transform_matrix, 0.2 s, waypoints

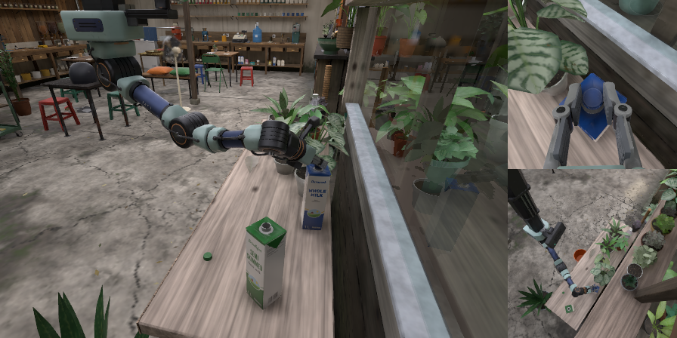R 706 -85 1059, 52 65 -55, 78 -62 0, 26. Base. Camera 676 -869 1449, -19 86 -48, 98 22 1
matrix: 0.345 0.781 0.520 0.706 0.431 -0.625 0.651 -0.085 0.833 0.000 -0.553 1.059; gripper: 0.026
base: 0.000 0.000 0.000

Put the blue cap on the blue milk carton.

matrix: 0.490 0.654 0.576 0.704 0.426 -0.756 0.497 -0.084 0.760 0.002 -0.649 1.054; gripper: 0.016
